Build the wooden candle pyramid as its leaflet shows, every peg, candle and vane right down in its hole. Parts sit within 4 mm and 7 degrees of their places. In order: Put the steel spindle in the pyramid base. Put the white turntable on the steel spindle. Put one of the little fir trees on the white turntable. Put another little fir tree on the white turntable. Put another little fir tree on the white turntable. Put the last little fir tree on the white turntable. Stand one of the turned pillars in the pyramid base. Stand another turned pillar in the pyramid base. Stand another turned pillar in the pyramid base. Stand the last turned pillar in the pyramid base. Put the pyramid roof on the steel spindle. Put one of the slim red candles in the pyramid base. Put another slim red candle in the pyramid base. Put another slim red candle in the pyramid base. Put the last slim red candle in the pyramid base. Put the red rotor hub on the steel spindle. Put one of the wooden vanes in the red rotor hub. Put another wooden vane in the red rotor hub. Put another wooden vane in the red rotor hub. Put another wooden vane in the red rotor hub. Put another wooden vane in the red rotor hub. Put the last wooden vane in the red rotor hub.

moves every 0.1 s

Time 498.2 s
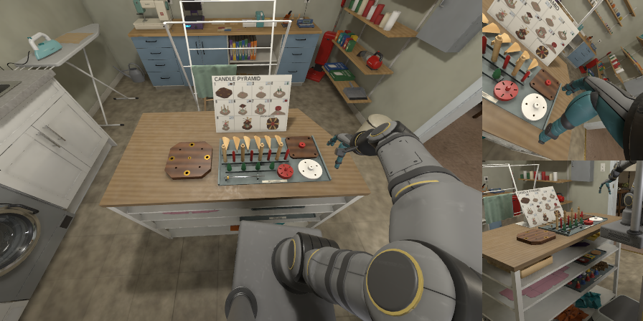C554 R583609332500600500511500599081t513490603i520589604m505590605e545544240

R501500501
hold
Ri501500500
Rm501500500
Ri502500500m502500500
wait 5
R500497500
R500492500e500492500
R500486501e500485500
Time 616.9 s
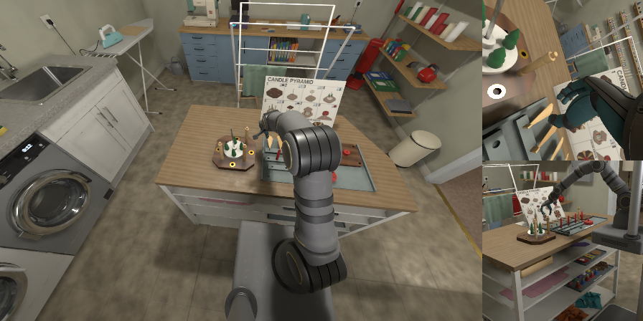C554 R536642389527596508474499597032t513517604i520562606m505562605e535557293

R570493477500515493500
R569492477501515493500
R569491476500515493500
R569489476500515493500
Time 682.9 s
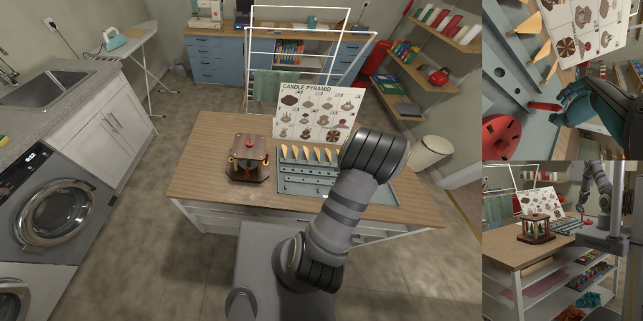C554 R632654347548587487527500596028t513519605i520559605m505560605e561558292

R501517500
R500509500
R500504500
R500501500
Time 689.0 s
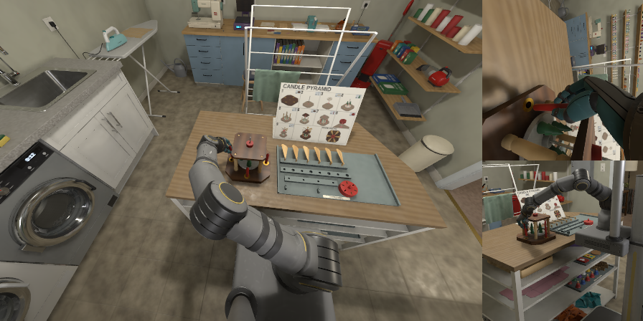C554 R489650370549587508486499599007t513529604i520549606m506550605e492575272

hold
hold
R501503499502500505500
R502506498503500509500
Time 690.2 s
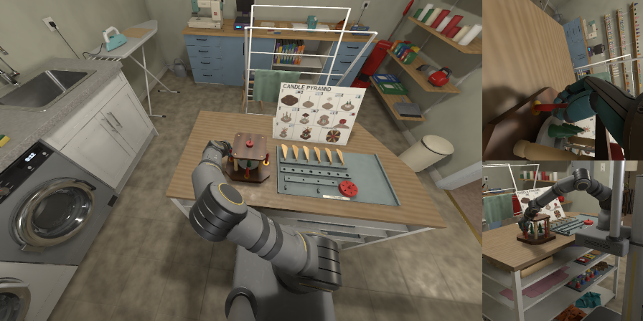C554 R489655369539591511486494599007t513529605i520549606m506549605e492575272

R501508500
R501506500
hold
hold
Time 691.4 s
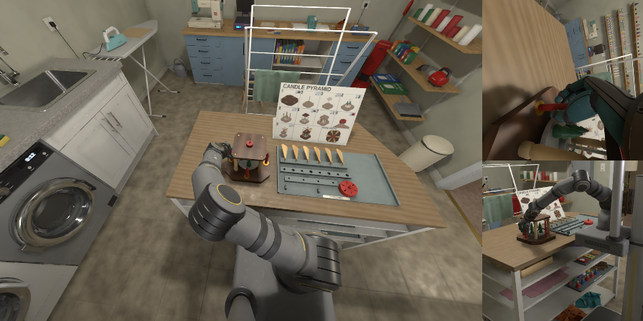C554 R489658369539591511486494599018t513524605i521554606m506555605e491576272

Rm500506500
Ri500504500
hold
hold
R500498500
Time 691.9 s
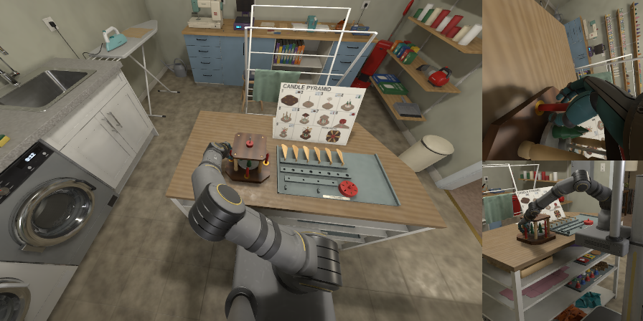C554 R489658369539591511486494599028t513519605i521560606m506560605e491576272

R498492501
R496482502
R493467503500501500500
R492453503500502500500
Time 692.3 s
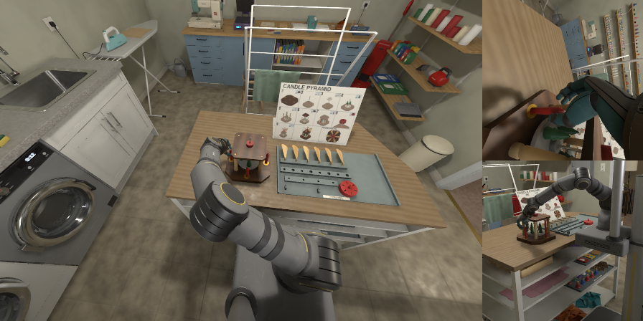C554 R487651370539591511486494599028t513519605i521560606m506560605e492573271

R495444502500505501500
R503441501500509501500
R517443498500514502500
R531447496500519502500
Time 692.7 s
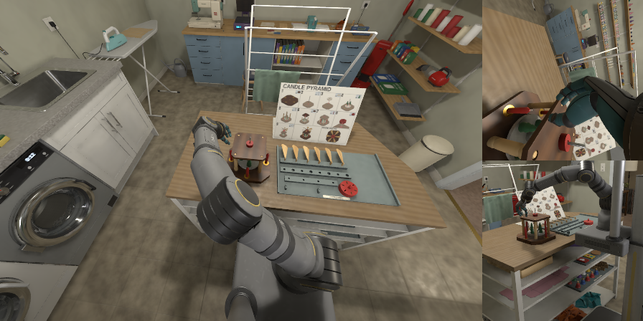C554 R489627369539592506500493600028t513519605i521560606m506560605e498565269

R546457493500524503500
R557467492500527503500
R566479490500529503500
R570487489499529503500e507493501
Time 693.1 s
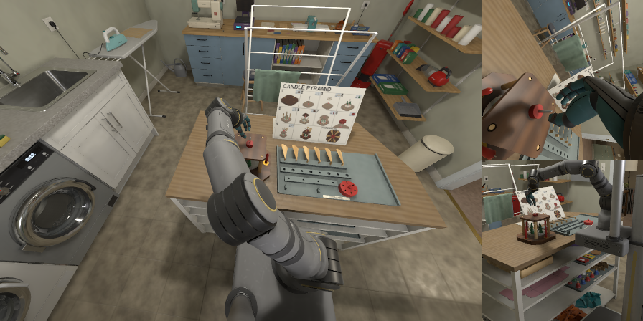C554 R510616366534594493534494594028t513519605i521560606m506560605e503560268

R573494487499529503500
R573499486500528503500
R573504485500527502500
R573507484500525502500
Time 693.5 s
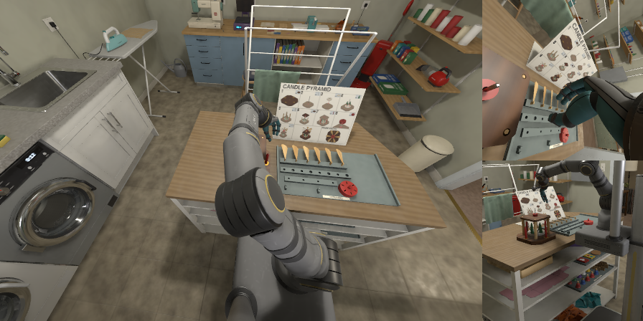C554 R537616360526595482566497575028t513519605i521560606m506560605e506558269

R571511483500523502500
R570515482501520502500
R568520481501518502500
R567523480500516501500
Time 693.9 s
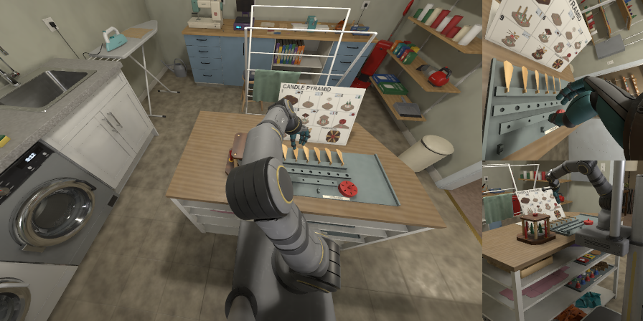C554 R563622353517596477583499556028t513519605i521560606m506560605e510557274

R565527479500514501500
R563531478501511501500
R561533478501510501500
R560535478501509500500
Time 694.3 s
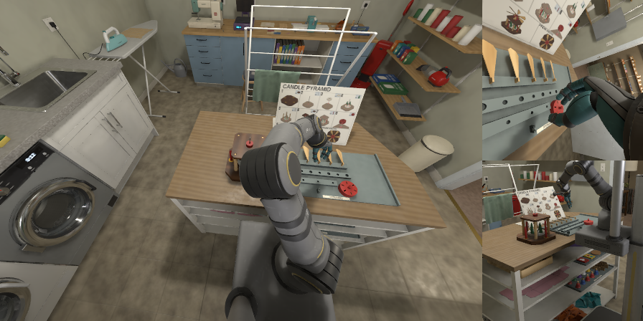C554 R586634344512596475591500542028t513519605i521560606m506560605e515558283

R559536478501508500500
R559536477501508500500
R559535477501508501500
R559535478501508501500
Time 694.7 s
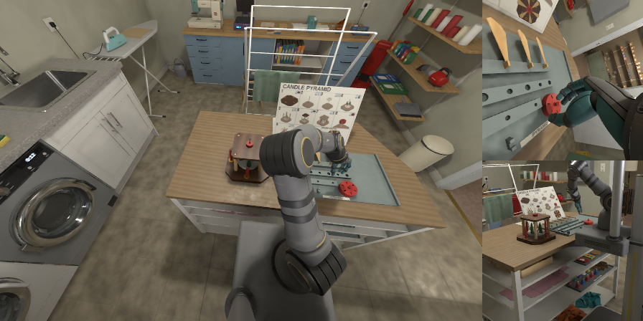C554 R606646337509596475594500533028t513519605i521560606m506560605e525562295

R556536480501507500500
R551536482501506500500
R537531487
R522523493
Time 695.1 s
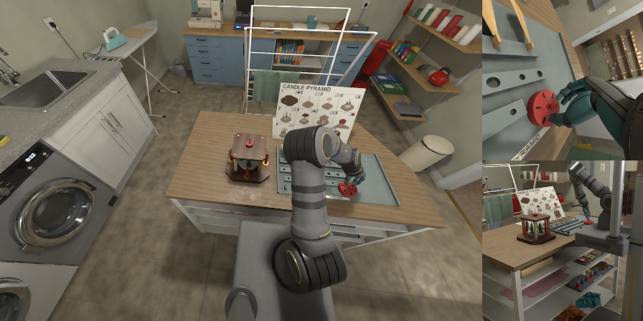C554 R625660329506597474597501525028t513519605i521560606m506560605e539568305

R509513498
hold
hold
hold
Rt500495500i499505500m500506500
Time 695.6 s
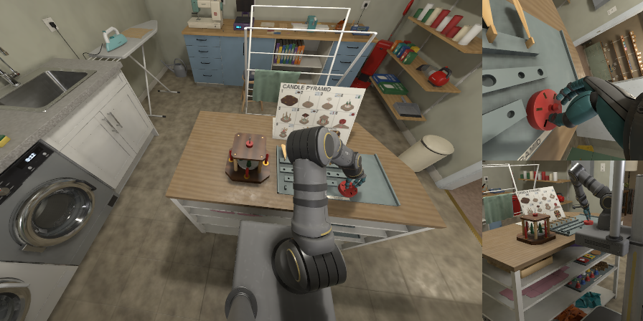C554 R627663329506597475597500525029t513519605i521560606m506560605e542570307

R500500501500501500500t500489500i499511500m500511500
Rt500484500i500516500m500516500
Rt500482500i500517500m500517500
R501499500t500482499i500517499m500518500
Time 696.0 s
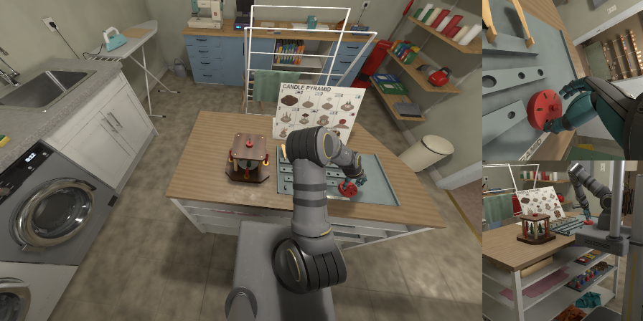C554 R627663329506597475597500524065t513500605i520579606m506578606e541570307

Rt500486498i500513499m500514500
hold
R500500500i500503499
hold
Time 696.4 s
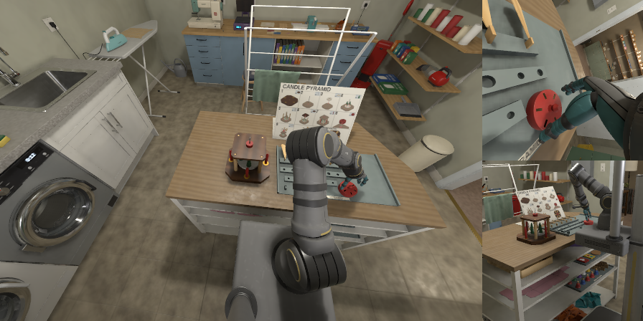C554 R627663329506597475597500524081t513490604i520587605m506589606e541570307

R500504500
R500511500500499500500
R500516500
R500517500
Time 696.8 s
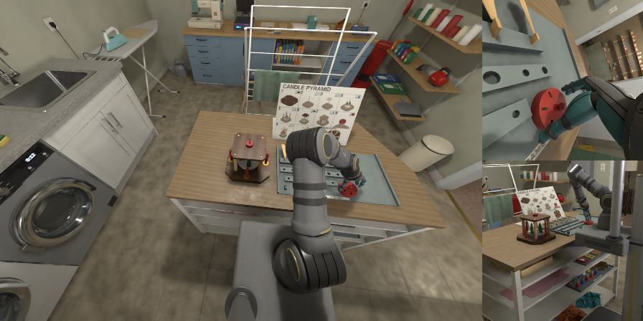C554 R627667329506597475597500525081t513490603i520587605m506589606e542572308

R500513501
R500507501
hold
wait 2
Rt500504501i500495500m500495499
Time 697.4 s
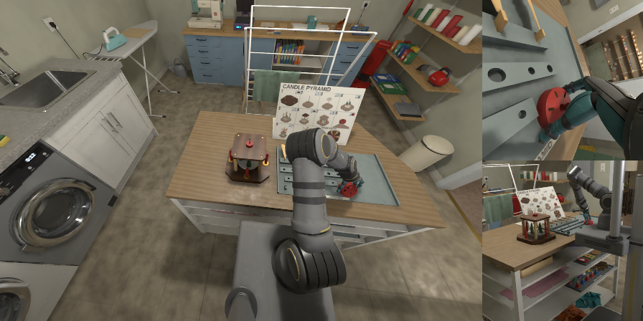C554 R627670329506597475597500525081t513490603i520587605m506589606e543574309

R500500499i500495500
Rt500505501i500497500m500496500
Rt500503501i500505499m500494501
hold
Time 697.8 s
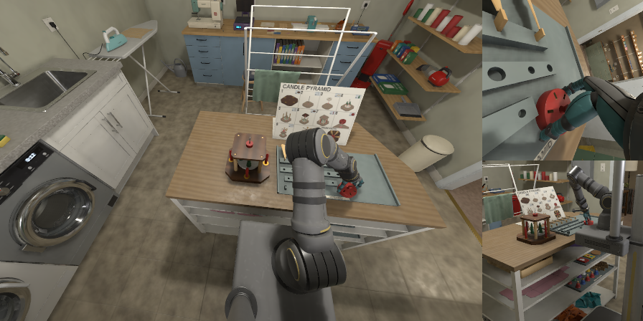C554 R627670329506597475597500525079t513492604i520583606m506583605e543574309

Rm500495500
Rt500502500m500496499
Rt500505501i500499500m500499499
Rt500513503i500496501m500496500
Rt500521503i500492502m500492500
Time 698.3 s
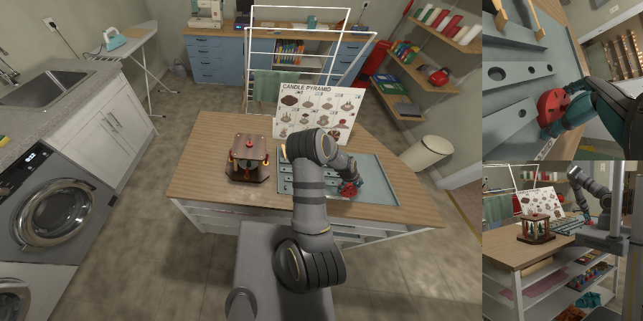C554 R627670329506597475597500525075t513494604i520584606m506580605e543574309

R501495500t500523503m500490500
R501487500t501522502i499493501
R491478506500496500500m499489500
R475472518500490500500
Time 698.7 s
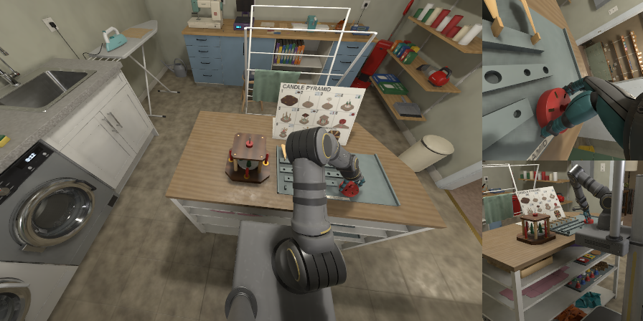C554 R627667329506597475597500526073t513496605i520584606m506580605e541571307

R459471529500484500500
R450472536500481500500
R445474538500479500500
R444474540500479500500
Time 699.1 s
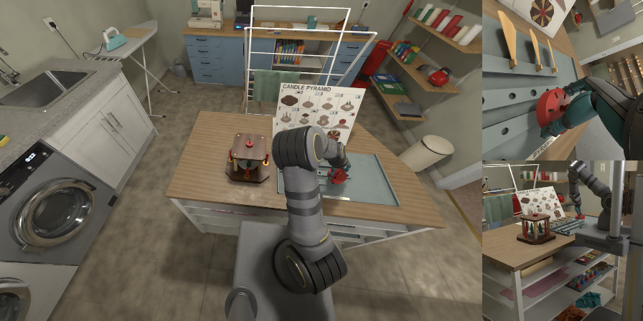C554 R611656340512597477589500545072t513496605i519583606m505579606e530563299

R443474539500478500500
R443474538500478500500
R442474535500477500500
R442473534500477501500
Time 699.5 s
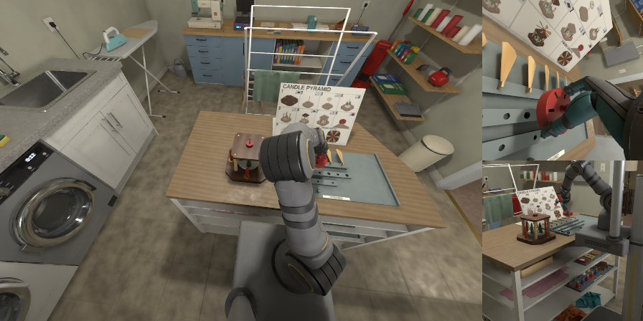C554 R590646355518597482573499569072t513496605i519583606m505579606e523558290

R441472531500476501500
R440471529500476501500
R439470526500475500500t499521502m501490499
R438469524500474500500
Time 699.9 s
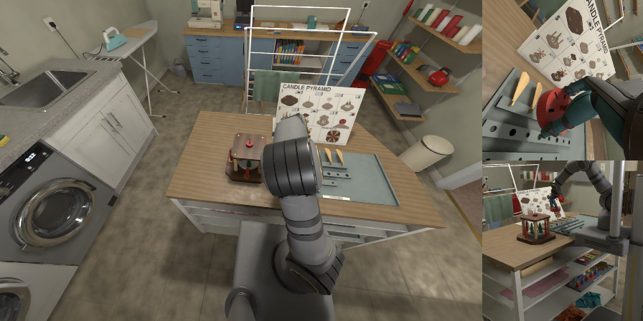C554 R564634368523597489544500590072t513496605i519583606m505579606e523553281

R437469521500473500500
R437469518500473501500
R439469516500474501500
R441469514500475501500
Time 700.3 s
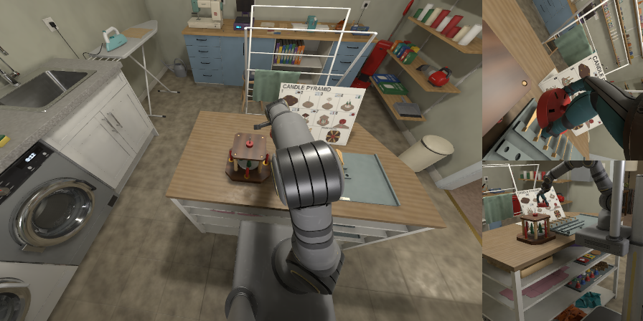C554 R540622375526597498510500600073t512496605i520583606m506579606e526550277

R450474512500478500500
R464481508500484500500
R479489505500490501500
hold
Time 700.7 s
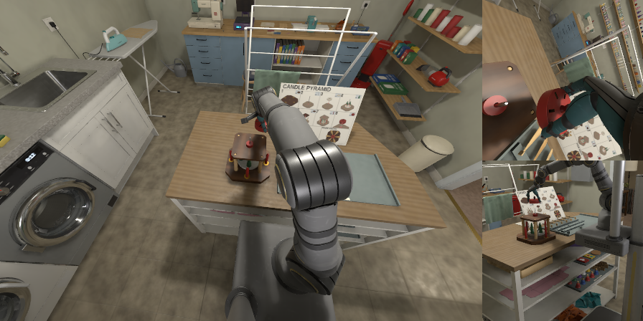C554 R524615379526597504487500599072t512496605i520583606m506579606e527549276

Rt501521502
hold
hold
hold
R496500496
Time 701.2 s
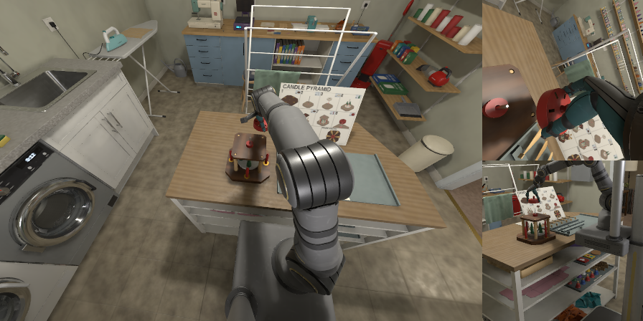C554 R524614379525597504486500599072t512496605i520583606m506579606e528549276

R489501489500500499500
R479503480501501499500
R473504474501501499500
R473506474
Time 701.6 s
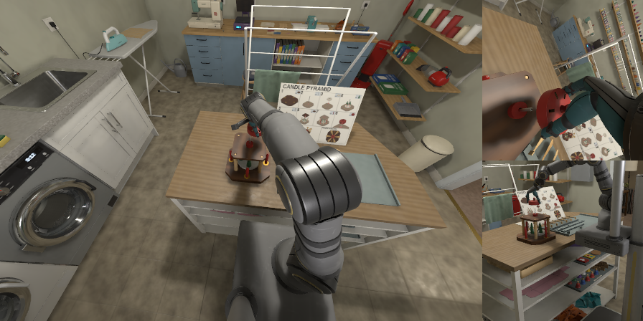C554 R515616371526596505486499599072t512496605i520583606m506579606e527548271

R479507479500500499500t502521502e494499486
R488508488e493501493
R495508495e494502498
R500507500e497501501
